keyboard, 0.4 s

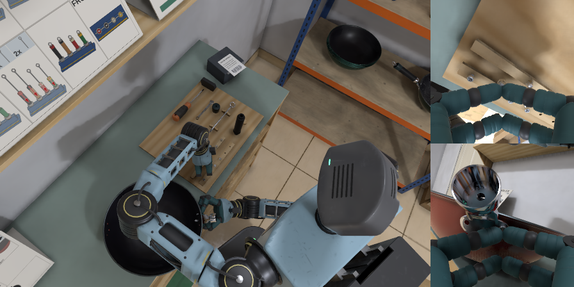R 24 1027 267, -92 -31 -23, -12 -32 94, 0, tips 19 -7 109, 19 8 109, -19 6 110, -19 -7 113. L 57 1040 450, 21 98 -3, -2 3 100, 0, tips 19 6 109, 19 -8 109, -19 -6 109, -19 6 109. Base. Camera 1090, 8 88 46, 100 -9 0

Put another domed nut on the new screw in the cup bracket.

L> a12 r29 s38 k14 q34 l2
